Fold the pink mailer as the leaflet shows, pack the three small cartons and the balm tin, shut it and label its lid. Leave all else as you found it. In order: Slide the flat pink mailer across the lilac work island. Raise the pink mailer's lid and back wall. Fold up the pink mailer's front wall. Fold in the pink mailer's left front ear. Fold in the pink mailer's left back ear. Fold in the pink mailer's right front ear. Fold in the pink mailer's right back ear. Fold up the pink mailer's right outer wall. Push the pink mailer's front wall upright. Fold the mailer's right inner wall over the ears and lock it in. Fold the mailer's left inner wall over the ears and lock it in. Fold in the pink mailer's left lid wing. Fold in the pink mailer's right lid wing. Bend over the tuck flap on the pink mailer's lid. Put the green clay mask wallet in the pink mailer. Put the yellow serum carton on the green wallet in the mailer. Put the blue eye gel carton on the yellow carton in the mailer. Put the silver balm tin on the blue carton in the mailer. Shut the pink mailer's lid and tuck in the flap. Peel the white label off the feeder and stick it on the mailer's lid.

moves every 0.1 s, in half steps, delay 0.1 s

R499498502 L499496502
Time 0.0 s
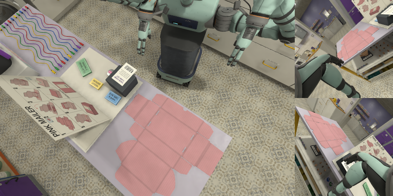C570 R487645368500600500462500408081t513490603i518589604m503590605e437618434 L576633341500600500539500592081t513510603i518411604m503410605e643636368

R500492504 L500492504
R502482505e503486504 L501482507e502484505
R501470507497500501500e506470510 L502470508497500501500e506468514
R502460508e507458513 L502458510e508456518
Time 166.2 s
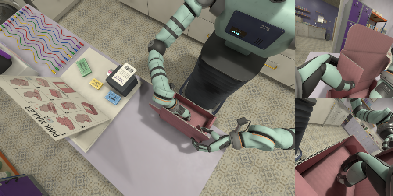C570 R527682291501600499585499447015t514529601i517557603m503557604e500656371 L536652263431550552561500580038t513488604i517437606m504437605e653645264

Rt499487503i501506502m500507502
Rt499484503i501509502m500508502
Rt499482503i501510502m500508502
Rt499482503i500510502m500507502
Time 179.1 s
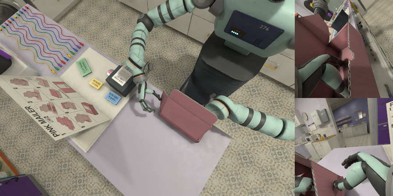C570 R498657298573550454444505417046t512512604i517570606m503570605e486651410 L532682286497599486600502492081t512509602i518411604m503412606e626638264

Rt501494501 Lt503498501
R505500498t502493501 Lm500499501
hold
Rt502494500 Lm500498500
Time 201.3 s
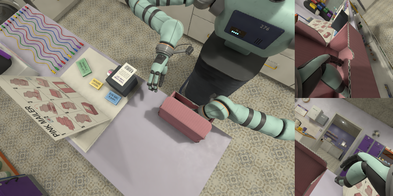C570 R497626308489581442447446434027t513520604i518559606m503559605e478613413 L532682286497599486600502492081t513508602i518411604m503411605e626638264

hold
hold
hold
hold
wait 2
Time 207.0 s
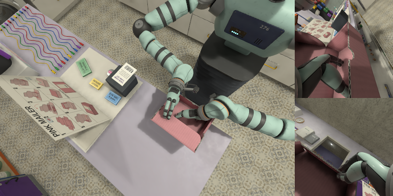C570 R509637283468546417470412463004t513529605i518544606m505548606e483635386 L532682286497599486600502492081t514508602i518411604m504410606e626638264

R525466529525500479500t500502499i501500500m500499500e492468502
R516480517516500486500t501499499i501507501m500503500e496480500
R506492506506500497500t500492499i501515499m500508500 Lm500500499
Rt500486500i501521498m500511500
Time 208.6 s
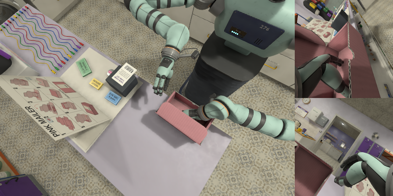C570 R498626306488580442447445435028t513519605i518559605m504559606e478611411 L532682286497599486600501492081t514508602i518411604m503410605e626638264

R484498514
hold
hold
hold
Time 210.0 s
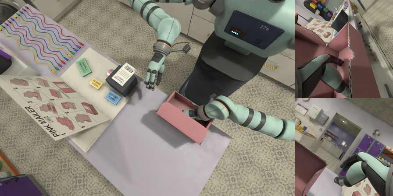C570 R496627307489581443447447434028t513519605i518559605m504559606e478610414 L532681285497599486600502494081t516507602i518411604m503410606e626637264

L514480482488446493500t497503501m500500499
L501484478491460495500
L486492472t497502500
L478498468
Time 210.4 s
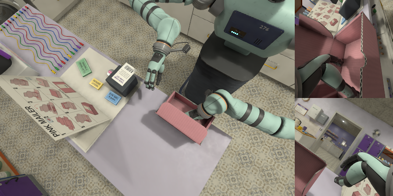C570 R496626308489581443447446434028t513519605i518559605m504559606e478610414 L532679280506598480598498520081t514510603i518411604m504411605e622635265

L477498467t499501500
L478498470
L482492474
L498462495
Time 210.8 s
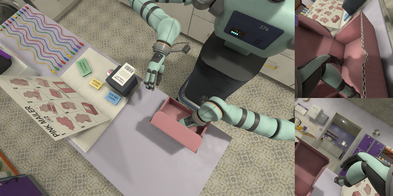C570 R496626308489581443447447434028t513519605i518559605m504559606e478610414 L527678273506598481598498520081t513511603i518411604m504411605e619634265

L517428518
L529402531
L529392536
L517428523
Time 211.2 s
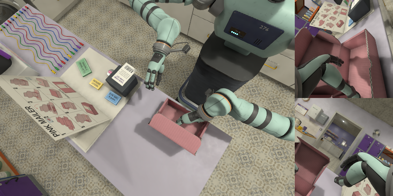C570 R496626308489581443447446434028t513519605i518559605m504559606e478610414 L531659279505598480598499520081t513511603i518411604m503410605e620623263

L508474506
hold
hold
hold
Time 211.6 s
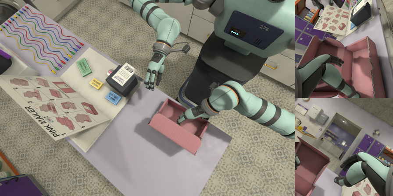C570 R496627307489581443447447434028t513519605i518559605m504559606e478610414 L532656279506598480598498520081t513511603i518411604m503410605e620621262

hold
L505494503
hold
hold
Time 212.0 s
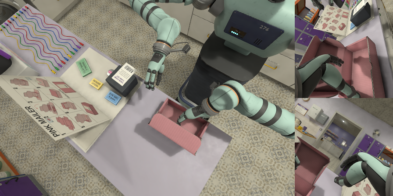C570 R496626308489581443447446434028t513519605i518559605m504559606e478610414 L532656279506598480598498520081t513511603i518411604m503410605e620620262

hold
R457514525508504498500t500495500i500505500m500505500 L551474489
R413530549514510494500t500490500i500511500m500511500 L599452476
R404532557515512492500t500485500i500515500m500515500 L616446474
R404534557517514493500t500482500i500517500m500517500 L619446473
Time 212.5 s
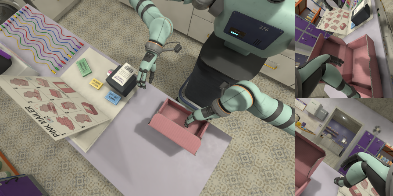C570 R483631314489585449442453433041t513513605i518567605m504566606e481605426 L545650276505598480598499520081t513511603i518411604m503410605e637615258

R399536557517514493500t500484500i500515500m500515500 L617448472
R397536556517514493500i500509500 L607452473
R397536556517514493500 L566470483
R397536556516514495500 L523488494
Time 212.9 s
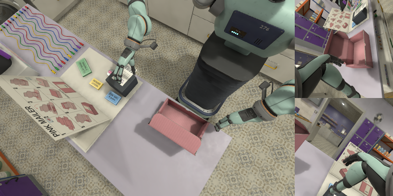C570 R461640328490592462433465434076t513495605i518584605m504583606e485601435 L569639270505598480598500520081t513511603i518411604m503410605e659607259

R396536555516514495500
R397538556517514493500e497504494
R399536557517514493500e493506487
R399534557516514495500
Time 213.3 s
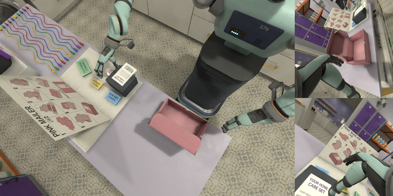C570 R437649340492596474425478438077t513495605i518584606m504584606e485601435 L570639270506598480598498520081t513511603i518411604m503410605e660607259

R400534556518512496500
R400536556519512494500
R399538557517514493500
R397538556517514493500
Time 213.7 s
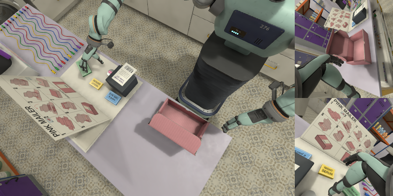C570 R415658353496599487419489443077t513495605i518584606m504584606e481608428 L570639270506598480598498520081t513511603i518411604m503410605e660607259

R401536554518514496500
R410532550518514496500
R446522533513508498500
R485508510
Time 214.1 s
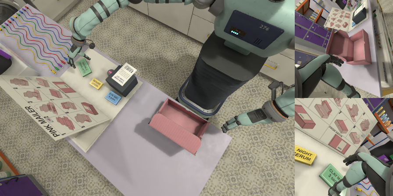C570 R394666365501600499413500450077t513495605i518584606m504584606e478617412 L570639270506598480598498520081t513511603i518411604m503410605e660607259

hold
hold
hold
hold
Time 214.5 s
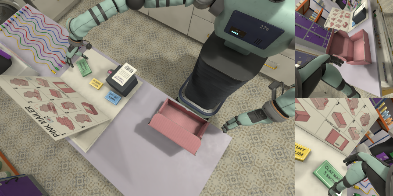C570 R393666366500600500413500450077t513495605i518584606m504584606e478617411 L570639270506598480598498520081t513511603i518411604m503410605e660607259

R504496497
R506494497 L501498498
L501498498
hold
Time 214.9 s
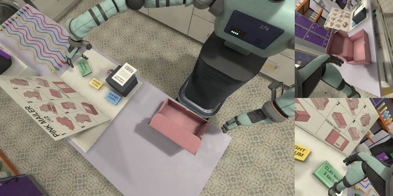C570 R393666365500600500413500450077t513495605i518584606m504584606e478617411 L569639270506598480598498520081t513511603i518411604m503410605e659607259

hold
R496526503500502500500
R491552504500504500500
R494552503
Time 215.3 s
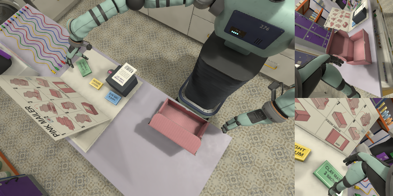C570 R392671366500600500413500451077t513495605i518584606m504584606e478621408 L570639270506598480598498520081t513511603i518411604m503410605e659607259

R501540503
R505526503
R506512501
R504502500
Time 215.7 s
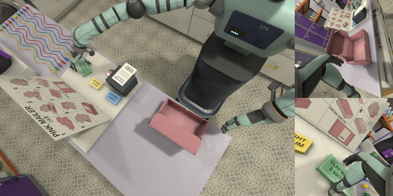C570 R391679366500600500413500452077t513495605i518584606m504584606e478625405 L569639270506598480598498520081t513511603i518411604m503410605e659607259

R504498500
hold
Rt500502500i500498500m500498500
Rt500504500i500496500m500496500
Ri500496500
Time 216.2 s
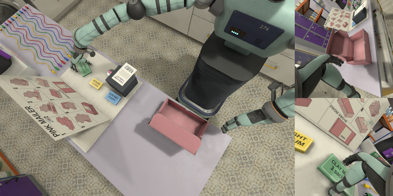C570 R391680366500600500413500452074t513496605i518582606m504583606e478625405 L569639270506598480598498520081t513511603i518411604m503410605e659607259

Rt500503500i500496500m500496500
Rt500503500i500496500m500496500
Rt500503500i500496500m500496500
Rt500503500i500496500m500496500
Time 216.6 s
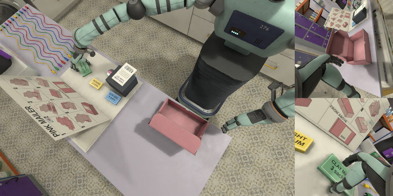C570 R391680366500600500413500452065t513500605i518577606m504578606e478625405 L569639270506598480598498520081t513511603i518411604m503410605e659607259

Rt500503500i500496500m500495500
Ri500496500m500495500
Rt500503500i500496500m500495500
Ri500496500m500495500
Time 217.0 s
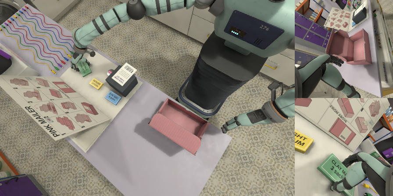C570 R391680366500600500413500452057t513503605i518572606m504573606e478625405 L569639270506598480598498520081t513511603i518411604m503410605e659607259

Rt499498500i500500499m500500499
Rt500502500i500499500m500499499
Rt500508500i500497500m500498499
Rt500510500i500495500m500497500
R504484502t500509500i500494500m500496500
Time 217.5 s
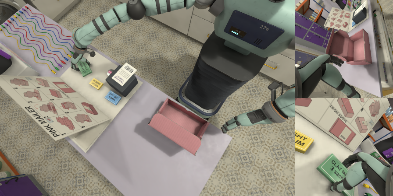C570 R391680366500600500413500452055t513504605i518571605m504571605e478625405 L569639270506598480598498520081t513511603i518411604m503410605e659607259

R504470502i500493500m500495500
R506452501t500509500
R506442501
R504458500
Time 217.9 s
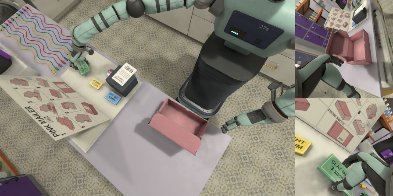C570 R391673366500600500413500452054t513504605i518570606m504570605e478621408 L569639270506598480598498520081t513511603i518411604m503410605e659607259

hold
hold
hold
hold
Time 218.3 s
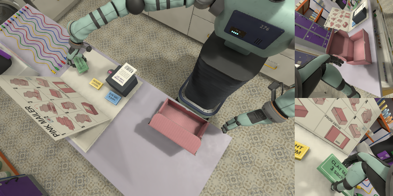C570 R391670366500600500413500452054t513504605i518570606m504570605e478620407 L569639270506598480598498520081t513511603i518411604m503410605e659607259

hold
R507494504
hold
R505494503
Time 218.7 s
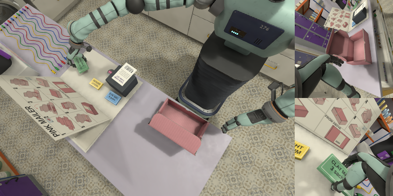C570 R391670366500600500413500452054t513504605i518570606m504570605e478620408 L569639270506598480598498520081t513511603i518411604m503410605e659607259

R504494502
hold
hold
R523458492500498500500
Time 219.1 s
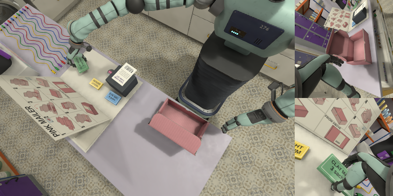C570 R391670366500600500413500452054t513504605i518570606m504570605e478620408 L569639270506598480598498520081t513511603i518411604m503410605e659607259

R546426482500496500500e503448554
R571438472500492500500
R592468463498490499500
R602482457498490499500
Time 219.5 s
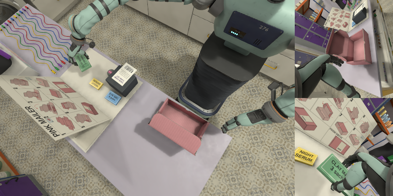C570 R405659360499600500415500447054t513504605i518570606m504570605e479609422 L570639270506598480598498520081t513511603i518411604m503410605e659607259

R602490457499488497500t501509500
R602492457499488497500
R602490457499488497500
R602490457499488497500
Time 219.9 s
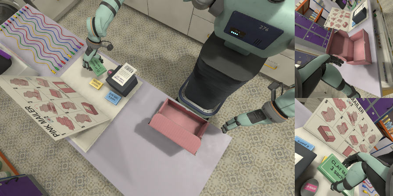C570 R426657351500600500420500441054t513504605i518570606m504570606e482604429 L569639270506598480598498520081t513511603i518411604m503410605e659607259

R602490457501488498500
R602490457501488498500
R602490457499488497500
R602490457499488497500
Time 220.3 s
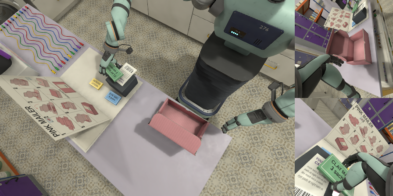C570 R448656341500600500425500434054t513504605i518570606m504570606e482603429 L569639270506598480598498520081t513511603i518411604m503410605e659607259

R602490457500488500500
R602492457500488500500e488504467
R600490458499490497500e488500459
R600490458499490497500e488506455
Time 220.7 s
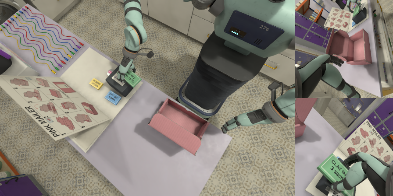C570 R470655332500600500431500428054t514504605i518570606m504570606e480603423 L569639270506598480598498520081t513511603i518411604m503410605e659607259

R600492458501488498500
R600490458501488498500
R599492460500488500500
R596492456498488499500
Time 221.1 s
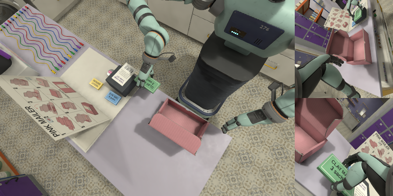C570 R492653322500600501437500422054t514504605i518570606m504570606e478606410 L569639269506598480598498520081t513511603i518411604m503410605e659607259

R596492452499490497500
R594494448501492498500
R589498443500492500500
R579500433
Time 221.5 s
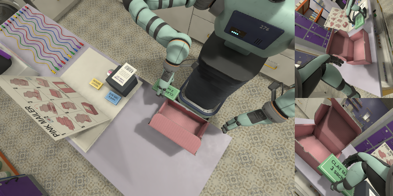C570 R512653310500600501443500418054t514504605i518570606m504570606e480607389 L570639269506598480598498520081t513511603i518411604m503410605e659607259

R566504422
R544510413
R525518407
R512538414
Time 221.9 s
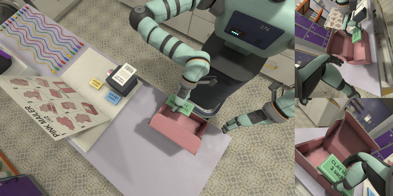C570 R523656291500600501443501418054t514504605i518570606m504570606e488611367 L570639269506598480598498520081t513511603i518411604m503410605e659607259

R505560428
R500580457
R497592485
R496572500
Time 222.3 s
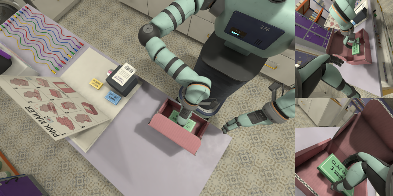C570 R524673279500600501443501418054t514504605i518570606m504570606e494623360 L570639269506598480598498520081t513511603i518411604m503410605e659607259

R495546504
R497526505
R499514502
R499506502
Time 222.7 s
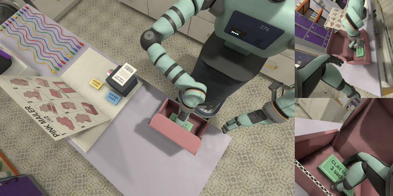C570 R524681279500600500443500418054t514504605i518570606m504570606e494628360 L570639269505598480598499520081t513511603i518411604m503410605e659607259

hold
hold
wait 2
R498496504
R495498504
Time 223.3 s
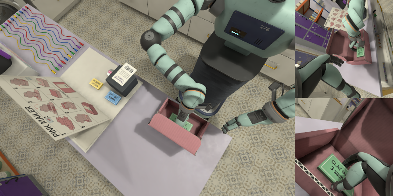C570 R523681280500600500443500418054t514504605i518570606m504570606e494628360 L570639269505598480598498520081t513511603i518411604m503410605e659607259

hold
hold
Rt500509500i500495499
Rt500504500i500498500m500498500
Rt500499500i500501500m500501500
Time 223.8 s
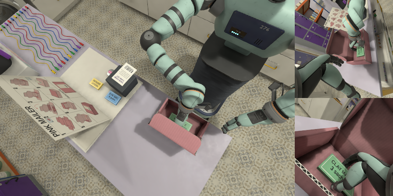C570 R523681280500600500443500418054t513504605i518570605m504570606e494628361 L570639269506598480598498520081t513511603i518411604m503410605e659607259

Rt500499500
Rt500498500i500502500m500502500
Rt500498500i500502500m500502500
Rt500496500i500504500m500504500
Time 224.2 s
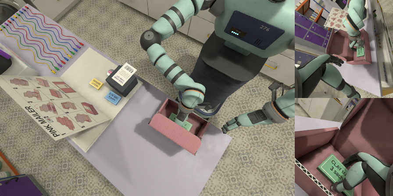C570 R523681280500600500443500418058t513501605i518572605m504572606e494628361 L570639269506598480598498520081t513511603i518411604m503410605e659607259

Rt500496500i500507500m500507500
Rt500498500
Rt499501500i500504500
hold
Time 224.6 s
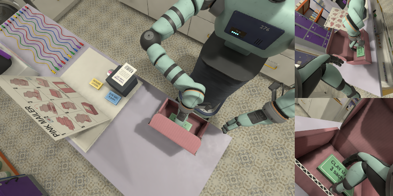C570 R523681280500600500443500418068t513498605i518579606m504579606e494628361 L570639269505598480598498520081t513511603i518411604m503410605e659607259

hold
R501448503
R501400507
R498392524
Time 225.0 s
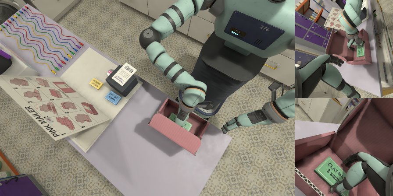C570 R523671280500600500443500418067t513499605i518579606m504579606e493622361 L570639269506598480598498520081t513511603i518411604m503410605e659607259

R498404546t500502500i500498500m500498500e477434526
R494430574t500503500i500499500m500499499
R487454597t500507501i500496501m500498500
R463472598t500501500i499500500m499500500
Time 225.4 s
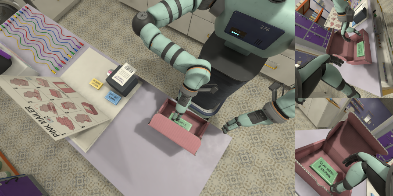C570 R521655295500600499443499418063t513502605i518578606m504578605e485610372 L570639269505598481598499520081t513511603i518411604m503410605e659607259

R438484587t500503500i500497500m500498500
R415494566t500498499i500501499m500499500
R400500547t500500499i500501500
R393502538t500497500i500501500m500501500
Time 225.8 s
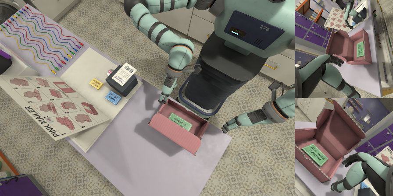C570 R504653309500600500444500417061t513503604i518577605m503576605e479609394 L570639270505598480598499520081t513511603i518411604m503410605e659607259

R393500536t500498500
R394500537
R394500537
R394500537
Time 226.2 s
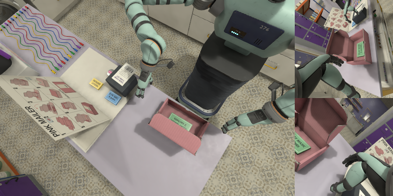C570 R480654317501600500443501418063t513501604i518577606m503577605e478608410 L570639270505598480598499520081t513511603i518411604m503410605e659607259

R394500537
R395500535
R395502535501502503500
R395500535
